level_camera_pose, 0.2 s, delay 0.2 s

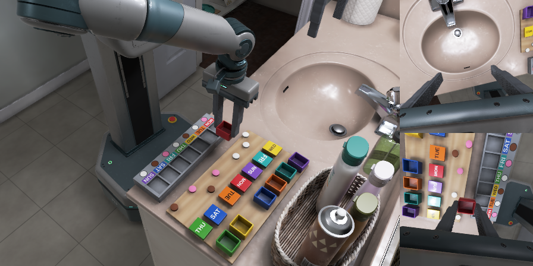R 67 630 593, 0 100 -1, -78 1 62, 43. L 354 483 859, 0 100 0, -70 0 -71, 128. Camera 726, 0 74 67, 100 0 0
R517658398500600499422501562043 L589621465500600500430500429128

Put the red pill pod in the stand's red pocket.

R513662414500600500422500562037
